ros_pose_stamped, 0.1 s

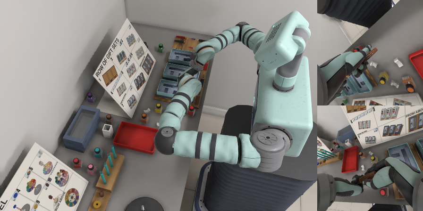R 391 -111 160, -12 91 -40, 76 -17 -62, 5, tips 13 29 105, 19 50 106, 5 44 103. L 425 -57 110, 76 -2 -65, 61 39 69, 0, tips 54 -81 66, 19 -38 48, 5 -37 44. Base. Camera 277 723 1142, 16 -59 -79, -97 -26 0
right_pose: {position: {x: 0.3908, y: -0.1105, z: 0.1602}, orientation: {x: -0.742, y: -0.386, z: -0.185, w: 0.516}}
right_gripper: {position: 0.0048}
right_thumb: {thumb_x: 0.0132, thumb_y: 0.0294, thumb_z: 0.1046}
right_index: {index_x: 0.0188, index_y: 0.0498, index_z: 0.1059}
right_middle: {middle_x: 0.0047, middle_y: 0.0440, middle_z: 0.1031}
left_pose: {position: {x: 0.4251, y: -0.0571, z: 0.1096}, orientation: {x: 0.506, y: 0.755, z: 0.222, w: 0.352}}
left_gripper: {position: 0.0000}
left_thumb: {thumb_x: 0.0541, thumb_y: -0.0810, thumb_z: 0.0662}
left_index: {index_x: 0.0190, index_y: -0.0377, index_z: 0.0481}
left_middle: {middle_x: 0.0047, middle_y: -0.0368, middle_z: 0.0443}
base: {forward: 0.0000, left: 0.0000, turn_left: 0.000}

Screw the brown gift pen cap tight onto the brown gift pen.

right_pose: {position: {x: 0.3947, y: -0.1089, z: 0.1597}, orientation: {x: -0.803, y: -0.238, z: -0.087, w: 0.539}}
right_gripper: {position: 0.0000}
right_thumb: {thumb_x: 0.0190, thumb_y: 0.0489, thumb_z: 0.0972}
right_index: {index_x: 0.0170, index_y: 0.0351, index_z: 0.1002}
right_middle: {middle_x: 0.0055, middle_y: 0.0442, middle_z: 0.1028}
left_pose: {position: {x: 0.4262, y: -0.0560, z: 0.1131}, orientation: {x: 0.492, y: 0.746, z: 0.248, w: 0.374}}
left_thumb: {thumb_x: 0.0537, thumb_y: -0.0804, thumb_z: 0.0671}
left_index: {index_x: 0.0190, index_y: -0.0395, index_z: 0.0466}
left_middle: {middle_x: 0.0046, middle_y: -0.0399, middle_z: 0.0433}
base: {forward: 0.0001, left: 0.0001, turn_left: 0.000}
